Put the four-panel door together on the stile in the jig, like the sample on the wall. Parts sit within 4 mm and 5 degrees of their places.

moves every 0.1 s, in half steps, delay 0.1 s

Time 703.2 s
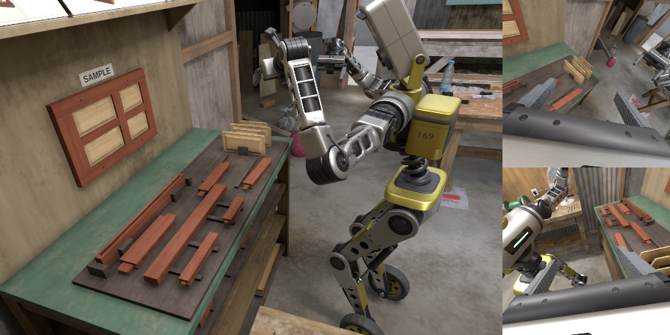C531 R574591583466541415407500537110e644619631 L514564501482552584596490526110e541595417

hold
R496500495
R491500489
R479500472
R465500452
R457500445
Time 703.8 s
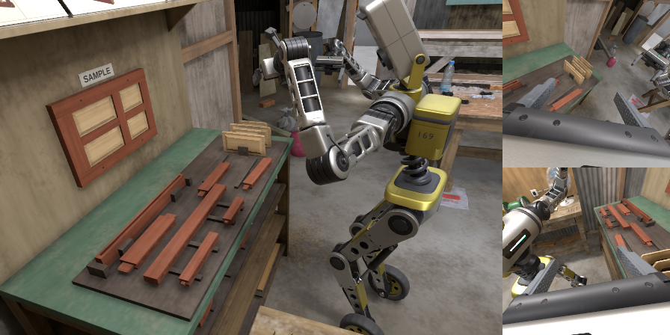C531 R570592578466541415407500537110e641619630 L515564501482552584596490526110e541595417

R457500445
R467500458
R481500473
R491500489
hold
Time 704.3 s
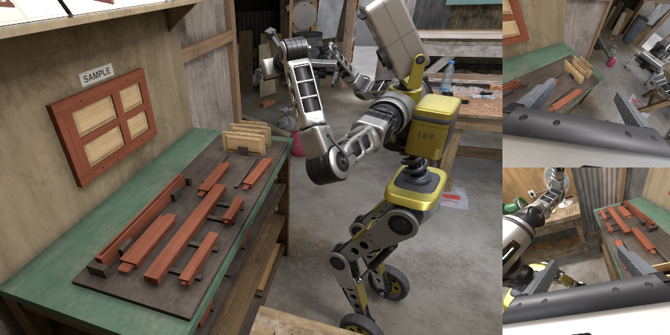C531 R561592567467541415407500536110e630619627 L515564501482552584596490526110e541595417

hold
hold
R500494500 L500496500
R500482500e500482500 L500482500e500482500
R500466500e500466500 L500466500e500466500
R502454499e500456500 L500454500e500454500
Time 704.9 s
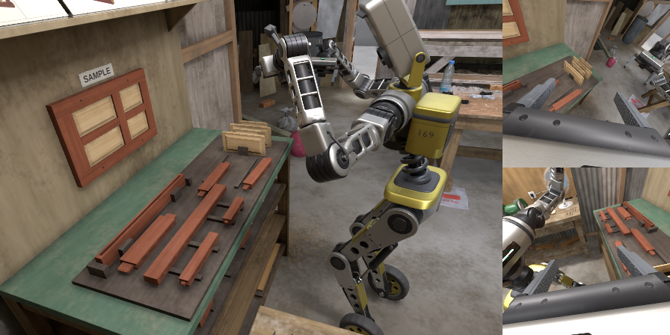C531 R561588567466541415407500537110e630617627 L514561501483552584596490526110e541593417

R500448500e496452502 L500448500e502446499
R500458500e498460501 L500458500e500458500
R500464500e500464500 L500462500e500464500
R500462500e500462500 L500464500e500464500
R500466500e502464499 L500464500e500466500
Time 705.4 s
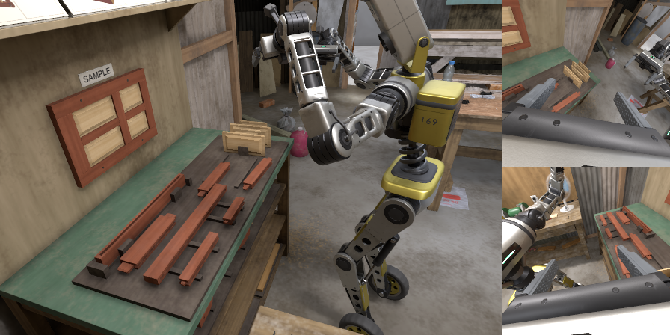C531 R561576567466541415407500537110e630605627 L514549501482552584596490526110e542580416

R500468500e504466498 L500468500e498468501
R500476500e504472500 L500476500e498476501
R500490500
L500498500
hold
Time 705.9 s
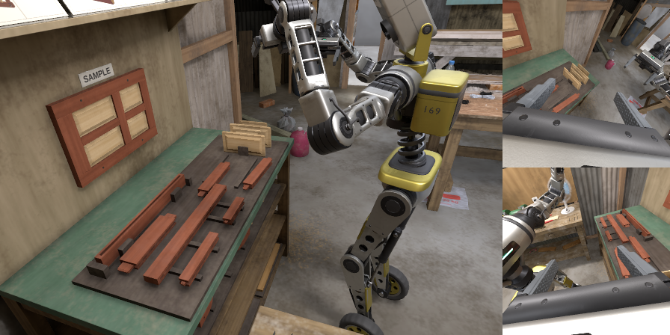C531 R561571567466541415407500537110e630598627 L515543501482552584596490526110e541574417

hold
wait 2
B500500503
B500500508
B500500514
B500500520
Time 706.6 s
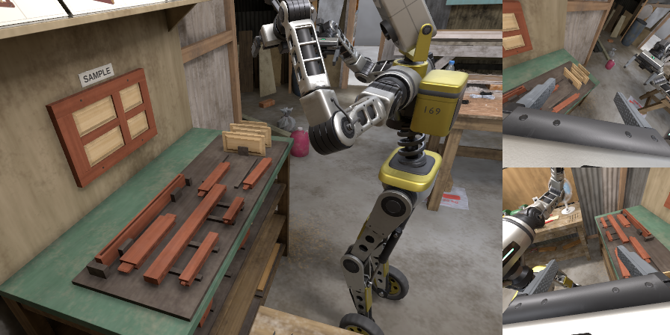C531 R561570566467541415407500536110e629597627 L515543499482552583596490527110e542574416

B500500526
B500500531
L499500498 B500500536
R499500498 B500500541
B500500545
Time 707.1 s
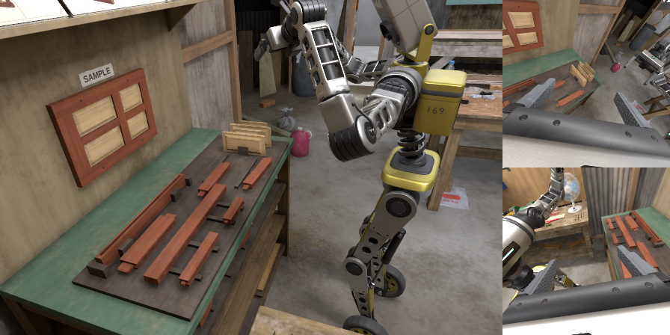C531 R555570558476541412403500526110e617597626 L516543487473552581592490537110e553574407

L502500499 B500500550
B500500555
B500500559
B500500563
L499500498 B500500566
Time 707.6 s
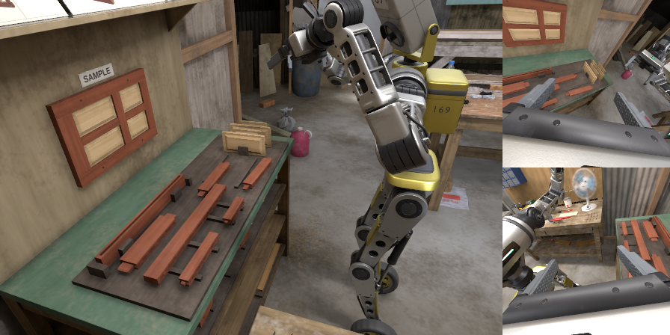C531 R546570539497541409400500503110e588597618 L524543461456552573582490557110e581574390

B500500570
B500500573
B500500576
B500500578
B500500580
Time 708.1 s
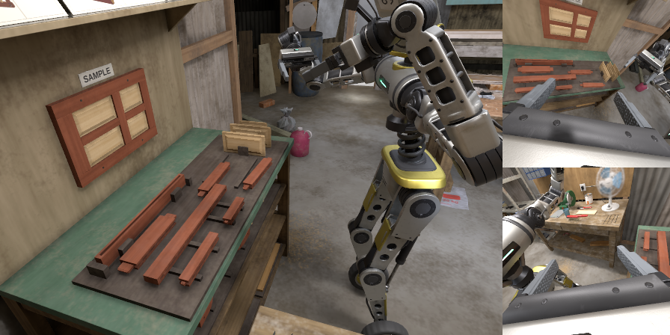C531 R541570517519541411402500479110e565597606 L540543436439552560565490575110e608574381

B500500581
B500500583
B500500584
B500500584
B500500584
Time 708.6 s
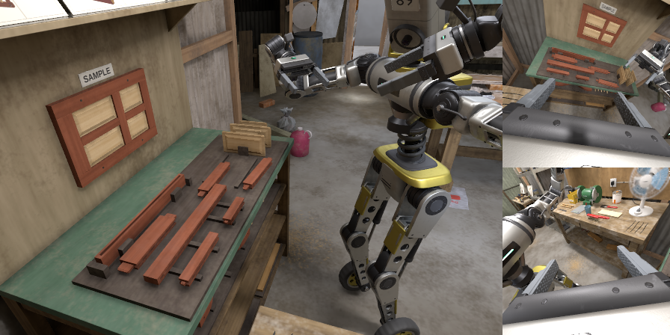C531 R544570488546541421414500449110e539597580 L567543410423552538539490592110e650574380

B500500585
B500500584
B500500583
B500500582
B500500580
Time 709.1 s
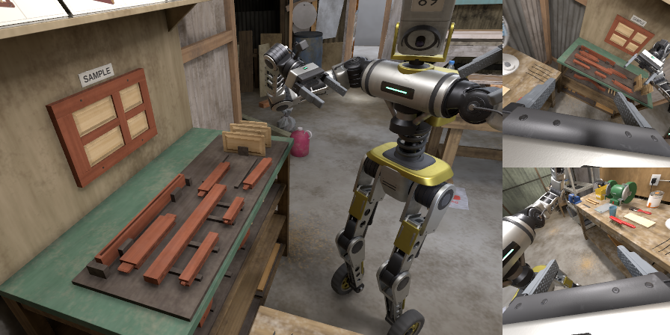C531 R555570461569541440434500425110e521597546 L603543394415552512507490599110e690574392

B500500578
B500500575
B500500573
B500500570
B500500566
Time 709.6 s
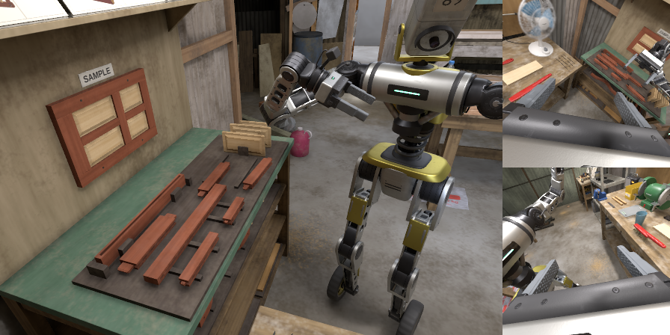C531 R573570440583541463459500409110e516597512 L638543390416552486478490597110e722574413

B500500562
B500500559
B500500555
B500500550
L498500501 B500500546
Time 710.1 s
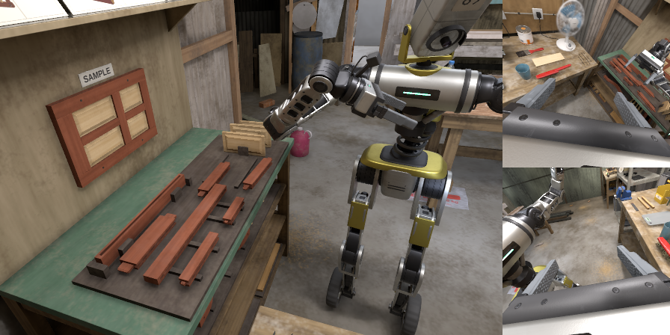C531 R591570428590541483482500402110e519597484 L666543395421552467456490589110e742574437

B500500541
B500500535
B500500530
B500500525
B500500520
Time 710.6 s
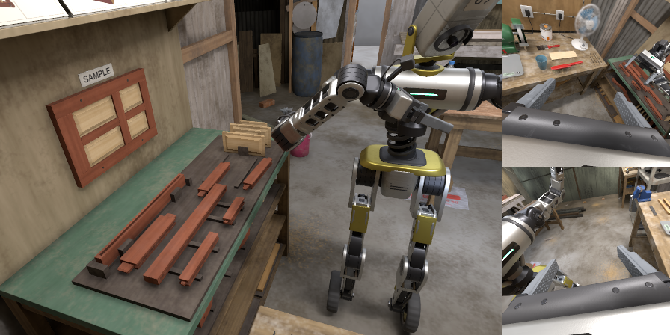C531 R605570422591541498498500400110e524597465 L683543401428552455442490581110e753574456

B500500514
R498500501 L497500499 B500500508
hold
B504500495
B511500486
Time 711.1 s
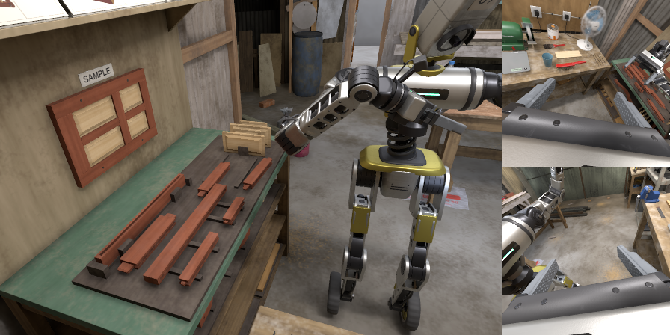C531 R608570421591541501501500400110e526597462 L687543403429552452439490579110e754574460

B518500476
R496502495 B525499467
L497500497 B532499458
R497500499 B538498450
B542498443
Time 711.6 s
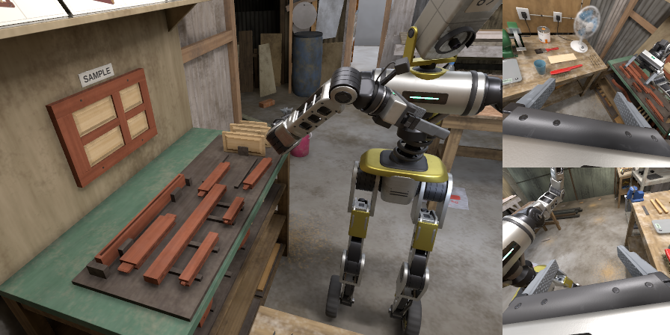C531 R593570413591541490489499401110e515597464 L669543385424552461449490586110e741573428

B547497437
B551497432
R497500499 L497500499 B555496427
B557496424
B559496422
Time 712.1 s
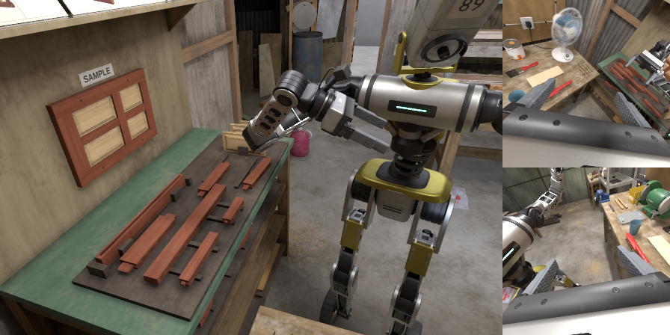C531 R558570401585541467464499407110e495597470 L625543354417552482473490596110e704573377

B559496420
B559495420
R499500503 B559495421
B557496424
B554497427
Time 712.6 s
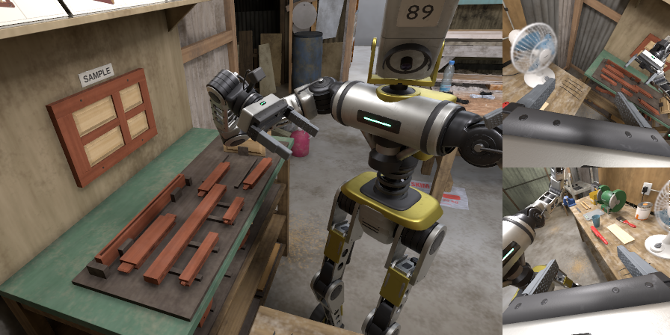C531 R515570399571541443438499422110e477597484 L565543334415552508503490599110e648573332

B551497432
B547497437
R500500500 B542497443
B536498451
B531499459
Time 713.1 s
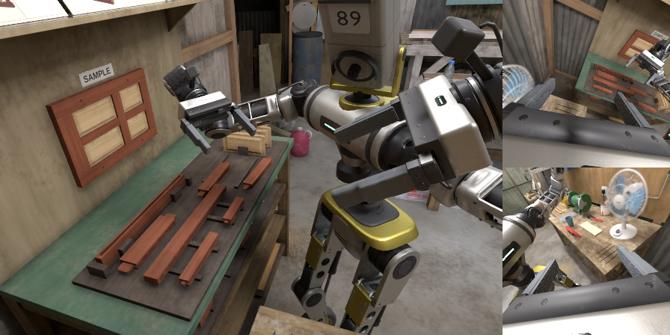C531 R484570406557541428422500438110e467597496 L518543332419552527525490596110e605573313

B524500467
B518500476
L504498500 B511500486
R504498498 L506498499
hold
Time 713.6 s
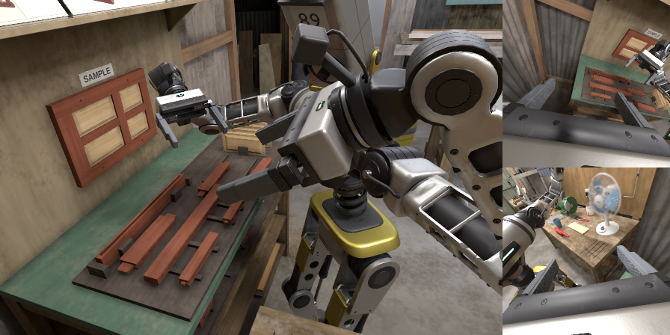C531 R469570411548541423415500447110e462597503 L495543334422552536536490593110e579573306

L504500498
hold
R498502501
hold
hold
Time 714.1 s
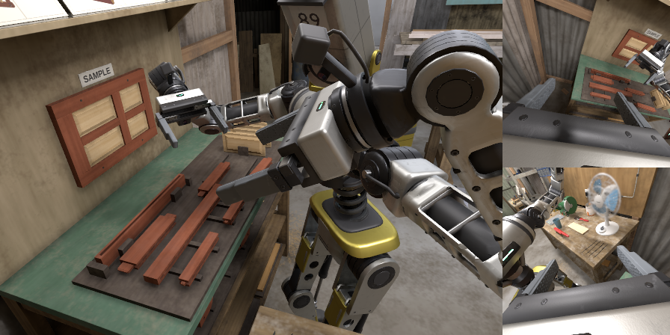C531 R470570411548541423415500447110e462597503 L496543334422552535536490593110e579574306

hold
R500502500500500500480
R500506504504502500500
R500512509512502501474
R503526521523506503500
R502546534537510503481
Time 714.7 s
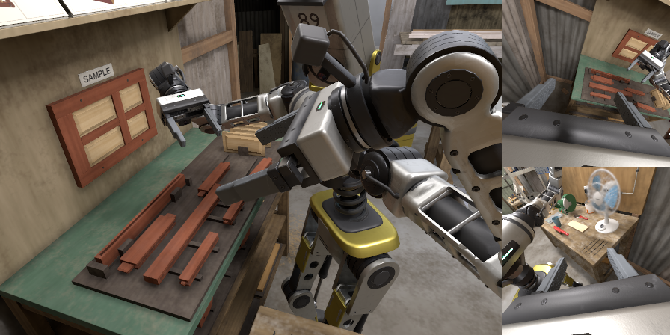C531 R470572412548544424415501448070e462597503 L496543334422552536536490593110e579574306

R502562552550514504500
R503574569559516504500
R505582583564520506500
R506586594566520505500
R507586602566520505500e518472549
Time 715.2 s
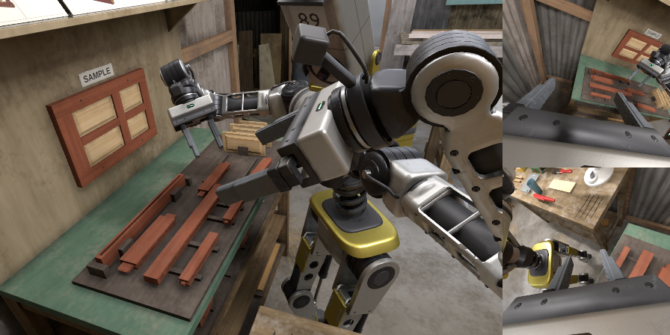C531 R471592431535580452407521469051e465588516 L495543334422552536536490593110e579574306

R508584609566522505500e523464555
R510580614563522504500e528458557
R514576617559520504500e534464559
R518572617554520504500e536474554
R521570618554518504500e535484548
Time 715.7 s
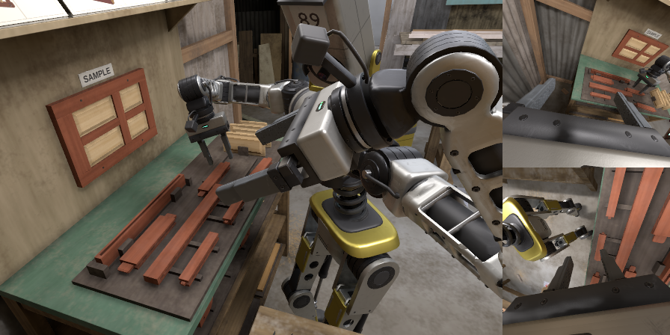C531 R474612458527596495404527500051e471581529 L496543334422552536536490593110e579574306

R525566616553518505500e534486541
R528566615550516504500e536500536
R532568613547516503500e538516535
R534568612546514503500e539518533
R536570607543512502500
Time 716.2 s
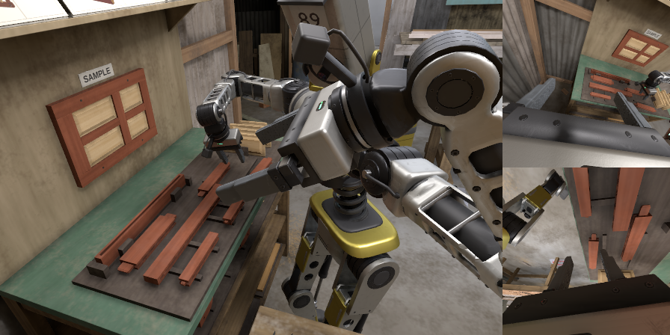C531 R481631490527589536406517528051e482579541 L496543334422552536536490593110e579574306

R537572600540512501500
R536574589536510501500
R534574575529508502500
R525568555521506502500
R517556536513504500500
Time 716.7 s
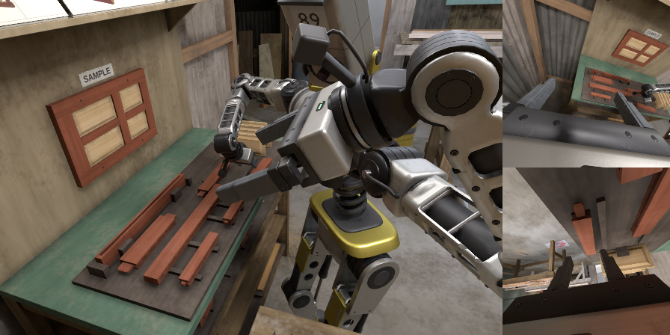C531 R491651516531572562409503542051e491585547 L496543334422552536536490593110e579574306

R508538518
R505520506
R501508502
R500502500500500500500
R499500498
